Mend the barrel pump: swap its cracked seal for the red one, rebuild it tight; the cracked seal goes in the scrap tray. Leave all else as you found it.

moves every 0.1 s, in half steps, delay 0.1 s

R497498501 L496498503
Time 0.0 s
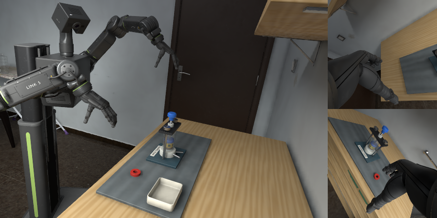C519 R451579433500600500600500504081t513490603i518589604m503590605r489590602l476588586e365568407 L507536519500600500400500496081t513510603i518411604m503410605r489410602l476412586e436497578

R497494501 L496494503
R497480501e500482500 L496480503e501484498
R498462504e500464500 L497462501e501466498
R498444504e503448499 L499444502e501450498
R498432504e505440498 L498432504e500444496
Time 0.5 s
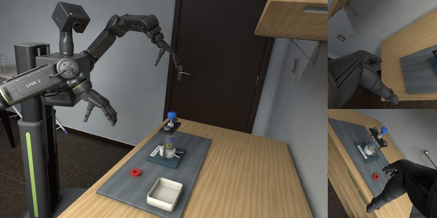C519 R451577433500600500600500504081t513490603i518589604m503590605r489590602l476588586e365566407 L507534519500600500400500496081t513510603i518411604m503410605r489410602l476412586e436495578

R498434504e504442497 L498434504e500444496
R499438502e503444499 L496438503e501444498
R497440501e500442500 L496440503e501444498
R497440501e500442500 L496442503e501444498
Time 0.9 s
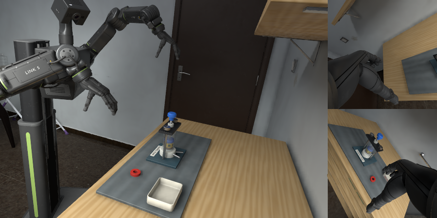C519 R451567433500600500600500504081t513490603i518589604m503590605r489590602l476588586e366556406 L507524519500600500400500497081t513510603i518411604m503410605r489410602l476412586e436486577

R496448503e497444501 L496448503e501446498
R496464503e494454503 L496464503e503454499
hold
hold
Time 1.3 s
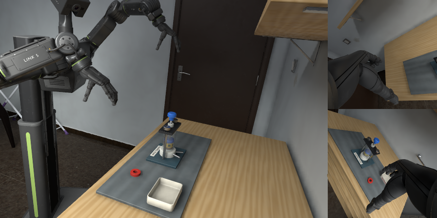C519 R451558433500600500600500504081t513490603i518589604m503590605r489590602l476588586e365548407 L507516519500600500400500496081t513510603i518411604m503410605r489410602l476412586e436477578

hold
hold
hold
hold
B501499495
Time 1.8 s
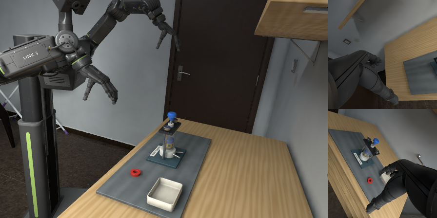C519 R451558433500600500600500504081t513490603i518589604m503590605r489590602l476588586e365546407 L507515519500600500400500496081t513510603i518411604m503410605r489410602l476412586e436475578

B504495483
B509490467
B512485452
B515482440
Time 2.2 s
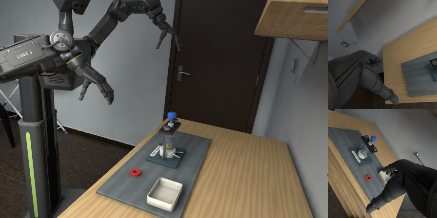C519 R447557428500600500600500499081t513490603i518589604m503590605r489590602l476588586e360546405 L508514511500600500400500501081t513510603i518411604m503410605r489410602l476412586e440475572

L500500496 B516480433
B517479432
B516480435
B514482441
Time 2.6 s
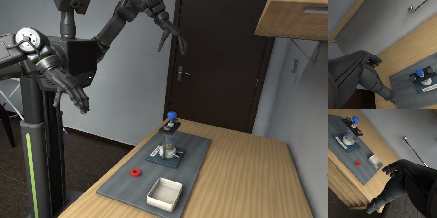C519 R434558405500600500598500480081t513490603i518589604m503590605r489590602l476588586e343546401 L509515475500600500402499520081t513510603i518411604m503410605r489410602l476412586e453475550

B511486452
R499496506 B508490467
B504495484
hold
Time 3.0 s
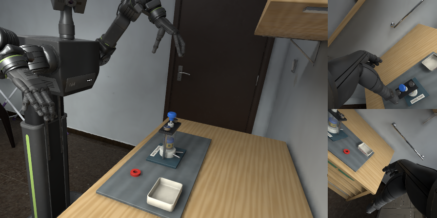C519 R419558391500600500594500466081t513490603i518589604m503590605r489590602l476588586e330546401 L504515449500600500406500535081t513510603i518411604m503410605r489410602l476412586e461475532

hold
hold
hold
hold
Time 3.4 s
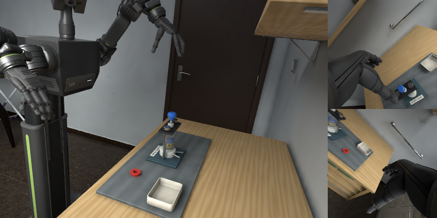C519 R419557392500600500594500465081t513490603i518589604m503590605r489590602l476588586e329546400 L504515449500600500406500535081t513510603i518411604m503410605r489410602l476412586e461475531

hold
Lr500503501
Li501500500m501500500r500520500l501510505
Li502500500r501549484l504536503
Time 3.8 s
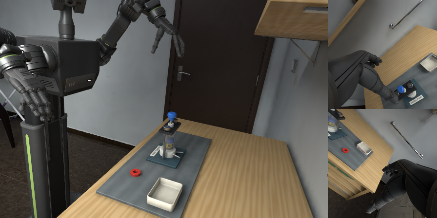C519 R419558391500600500594500465081t513490603i518589604m503590605r489590602l476588586e329546400 L504515448500600500406500535081t513510603i518411604m503410605r489411602l476412586e461475531

Lm502500500r502550462l506553484
Lr502531458l504541461
Ll502517464
Ll500501481
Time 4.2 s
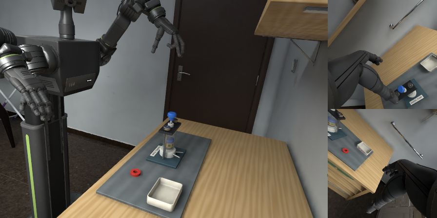C519 R419557391500600500594500465081t513490603i518589604m503590605r489590602l476588586e329546400 L504515449500600500406500535081t513510603i520411604m505410605r491466568l482467571e461475531

Lr500500495l501500495
Lr500499496l500499497
Rr500497501 Ll500500499
Ri501500500m501500500r500480500l501490505 Ll500499499
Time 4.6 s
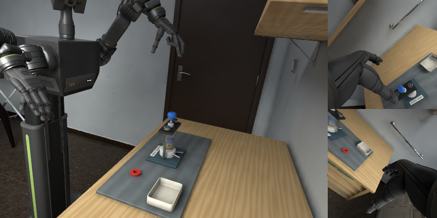C519 R419557391500600500594500465081t513490603i518589604m503590605r489590602l476588586e329546400 L504515449500600500406500535081t513511603i520411604m506410605r492467556l482468551e461475531

Ri502500500r501451484l504464503
Rm502500500r502450462l506447484
Rr502470458l504459462
Rl502483464
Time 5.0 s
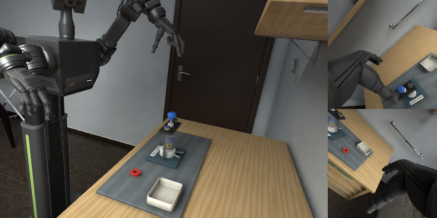C519 R419557391500600500594500465081t513490603i519589604m505590605r490541585l480549588e329546400 L504515449500600500406500535081t513511603i520411604m506410605r492466555l482467550e461475531

Rl500499480
Rl501500496
R507498508t500504501i500493501m500496500r500500496l500501497 Lt500496501i500507501m500504500
R527502521503500499500t500509501i500488501m500491500 Lt500491501i500512501m500509500
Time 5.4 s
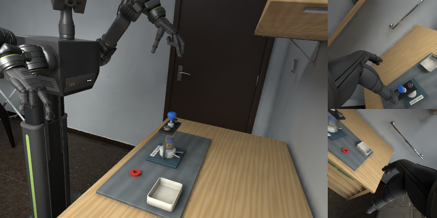C519 R419557391500600500594500465081t513489603i520589604m505590605r492533559l482532552e329546400 L504515449500600500406500535081t513511603i520411604m506410605r492466555l482467550e461475531

R555504538504498497500t500511501i500486500m500488500e548494460 Lt500489501i500514500m500512500
R581508552506498497500t500513500i500489500m500488500e575494443 Lt500487500i500511500m500512500
R601508562508496497500t500512500i500488500m500488500e597484431 Lt500488500i500512500m500512500
R609508568508496497500t500512500i500495500m500488500e608466432 Lt500488500i500505500m500512500
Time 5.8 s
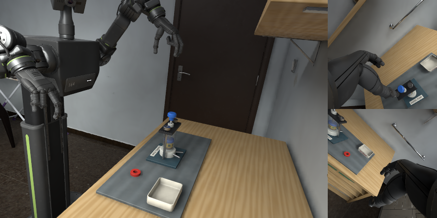C519 R426558396501600502594500466061t513502605i520573605m505577605r492533555l482533550e336545395 L504515449500600500406500535061t513498605i520427605m505423605r492466555l482467550e461475531

R611508572508496497500t500506500i500495500m500495500e613444440 Lt500494500i500505500m500505500
R613508573509498496500t500504500m500495500 Lt500496500m500505500
R613508573509498496500m500498500 Lm500501500
R613510573509498496500t500499500m500499500e619400472 Lt500501500
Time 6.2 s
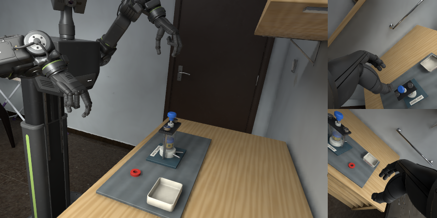C519 R444560406502600507595501467042t513512605i520566605m505567605r492533555l482533550e353537385 L504515449500600500406500535042t513488605i520434605m505433605r492466555l482467550e461475531

R613512573509498496500t500501500i500499500m500499500e624398484 Lt500499500i500501500m500501500
R614510571509498496500t500508499i500496499m500496499r500500499l501500499e628398497 Lt500493499i500504499m500504499r500500499l500500499
R614510571509498496500t500501500i501500500m500499500r500501500l501500500e629398512 Lt500499500i501500500m500501500r500500501l501500500
R613510573510496494500t500499500i500501500e632410524 Lt499500500i500499500r500500501l501500500
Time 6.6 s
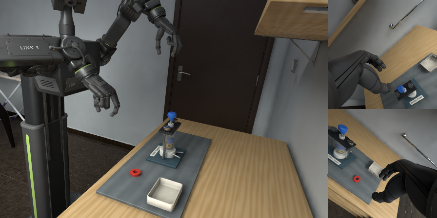C519 R462562417503599512595501469037t513514604i520564605m505564605r492533555l482533550e373521381 L504515449500600500406500535038t513486604i520436605m505436605r492466555l482467550e461475531

R615510574510496494500r500500501e632416538 Lt500502500
R615510574510496494500t500499500e631430547
R616510572510498494500
R612510570509498496500
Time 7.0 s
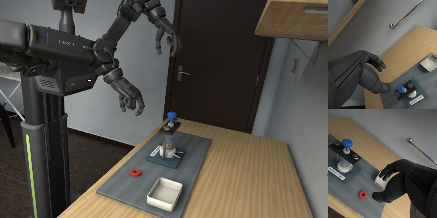C519 R481564428504598517596501471038t513514604i520564605m505564605r492534556l482533550e394507386 L504515449500600500406500535038t513486604i520435605m505435605r492466556l483467550e461475531

R606510569509498496500
R590508561507498495500
R571506549507498495500
R544502532
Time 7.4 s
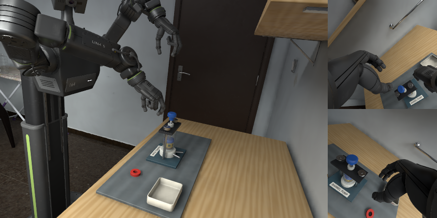C519 R498566439505598521596501472038t513514604i520565605m505564605r492534556l482533550e413502394 L504515449500600500406500535038t513486604i520435605m505435605r492466556l483467550e461475531

hold
hold
hold
hold
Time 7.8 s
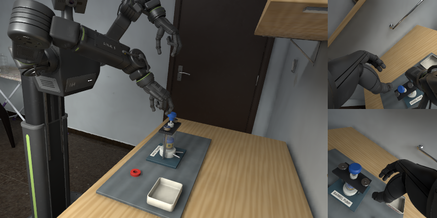C519 R504566442506597523596500472038t513514604i520565605m505564605r492534556l482533550e418503397 L504515449500600500406500535038t513486604i520435605m505435605r492466556l483467550e460475531

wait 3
R498498504 L496498507
R498496504
hold
hold
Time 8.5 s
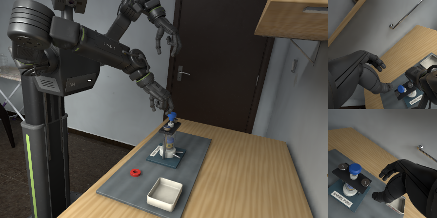C519 R504566442507597524596500472038t513514604i520565605m505564605r492534556l482533550e418503397 L504515449500600500406500535038t513486604i520435605m505435605r492466556l483467550e460475531

R498498504
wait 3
L496500500495498504500
L489506492485496512500
L477514479471490525500e516508508
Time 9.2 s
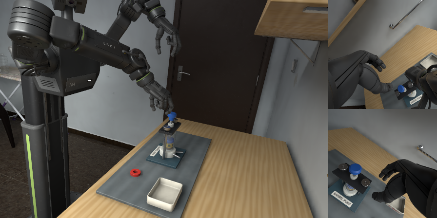C519 R504566443507597524596500472038t513514604i520565605m505564605r492534556l482533550e418503397 L504515449499600500406499535038t513486604i520435605m505435605r492466556l483467550e461475531

L467520464454482541500e522512514
L454520451439472560500e530516520
L443512441423462582500e540522528
L439496436412448603500e547528536
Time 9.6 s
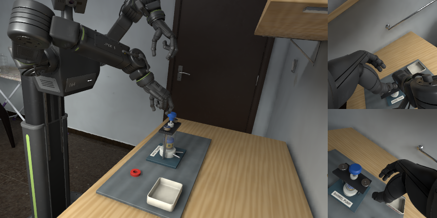C519 R504566443507597524596500472038t513514604i520565605m505564605r492534556l482533550e418503397 L498518443481596478405488529038t513486604i520435605m505435605r492466556l483467550e463476533

L441474435406434627500e552534543
L456450443405420651500e556540548
L481430458405408676500e560548554
L517418480409400698500e561554559
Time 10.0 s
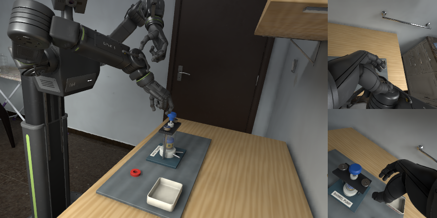C519 R504566443507597524596500472038t513514604i520565605m505564605r492534556l482533550e418503397 L488514430450548428421441516038t513486604i520435605m505435605r492466556l483467550e470480539

L560424507416396720500
L599444534421394736500
L629480564426396748500
L643526589429398754500
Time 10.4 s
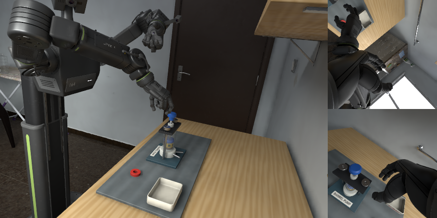C519 R504566443507597524596500472038t513514604i520565605m505564605r492534556l482533550e418503397 L495499428497466406506406534038t513486604i520435605m505435605r492466556l483467550e479488549

L639574609430398753500e541574572
L623618623433398747500e534574572
L593650633435396735500e527570569
L560672631442396718500e519564562
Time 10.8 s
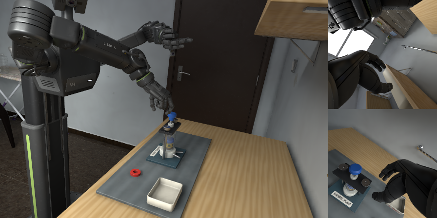C519 R504566443507597524596500472038t513514604i520565605m505564605r492534556l482533550e418503397 L521508444582499442557489581038t513486604i520435605m505435605r492466556l483467550e486499561

L531684625451396700500e514558555
L507682615461400678500e508548545
L488666604469402658500e505540537
L474644592477408635500e504534531
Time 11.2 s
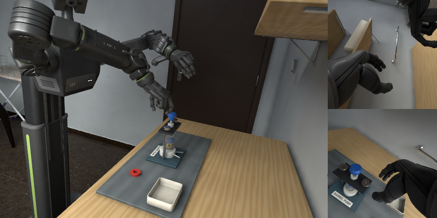C519 R504566443507597524596500472038t513514604i520565605m505564605r492534556l482533550e418503397 L528538464557578474480544588038t513486604i520435605m505435605r492466556l483467550e489509571

L466620582484416611500e502528526
L465596567491430590500e501524519
L468570553496444568500e501520516
L474546536498462546500e501512507
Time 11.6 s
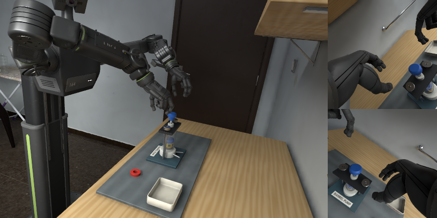C519 R504566443507597523596500472038t513514604i520565605m505564605r492534556l482533550e418503397 L523560478506598479421517559038t513486604i520435605m505435605r492466556l483467550e489514576

L484526521499478527500
hold
hold
hold
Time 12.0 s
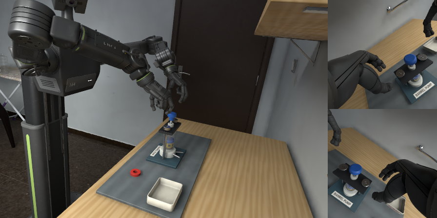C519 R504566443507597523596500472038t513514604i520565605m505564605r492534556l482533550e418503397 L519566483489597478410500545038t513486604i520435605m505435605r492466556l483467550e489516578

L497498501
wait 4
L496498498
hold
hold
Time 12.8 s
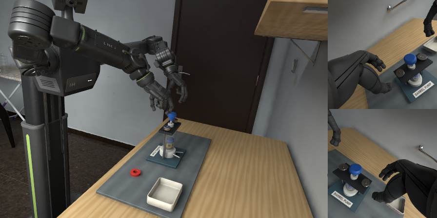C519 R504566443507597523596500472038t513514604i520565605m505564605r492534556l482533550e418503397 L519566483489597478410500544038t513486604i520435605m505435605r492466556l483467550e489516578

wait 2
R496498498
R495496493498502499500
R493492478498504499500
R488488462498508499500e477490492
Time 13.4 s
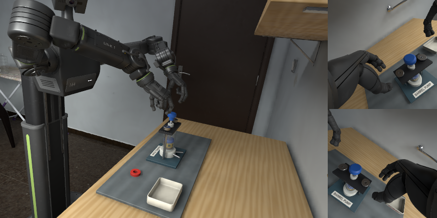C519 R504566442507597523596500472038t513514604i520565605m505564605r492534556l482533550e418503397 L519566482489597478410500544038t513486604i520435605m505435605r492466556l483467550e489516577

R483482442499512497500e464480490
R475478423499518497500e450474487
R468472406500522496500e437470487
R458468392503528495500e424468485
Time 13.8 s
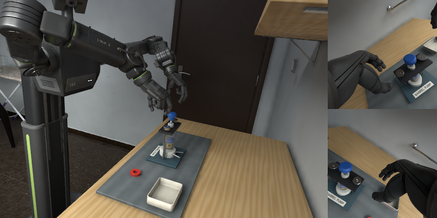C519 R502563434509597522594499467038t513514604i520565605m505564605r492534556l482533550e412500395 L519566482489597478410500544038t513486604i520435605m505435605r492466556l483467550e489516577

R447464382505532494500e411470485
R436462376511534492500e397474484
R426462375515538490500e389484484
R417466379521538486500e380496484
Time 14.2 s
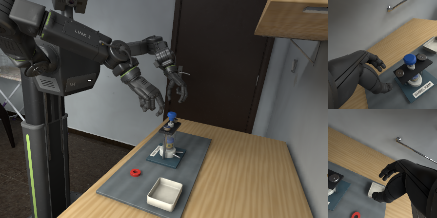C519 R495558416516596523587497452038t513514604i520565605m505564605r492534556l482533550e398495392 L519566482489597478410500544038t513486604i520435605m505435605r492466556l483467550e489516577

R409474389529540484500e374510486
R406484403537538481500e374526486
R409496423545536479500e379544486
R418506446551532477500e388562486
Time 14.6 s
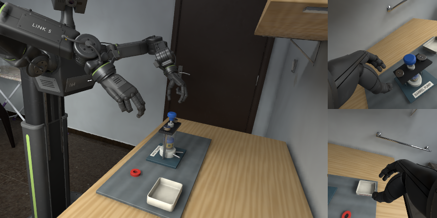C519 R482553398530590532575498434038t513514604i520565605m505564605r492534556l482533550e377496390 L519566482489597478410500544038t513486604i520435605m505435605r492466556l483467550e489516577

R431516468552526475500e401576486
R445520485549518476500e416586488
R459522496539510482500e437592487
R470524500524502488500e455594487
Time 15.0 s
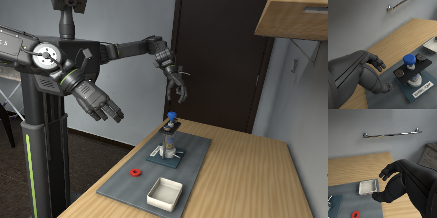C519 R470554390548573548564509424038t513514604i520565605m505564605r492534556l482533550e360507388 L519566482489597478410500544038t513486604i520435605m505435605r492466556l483467550e489516577

R480524503510494494500e475592487
R491524504498488499500e487586486
R498522508489482503500e506580485
R506520514483476507500e518570482
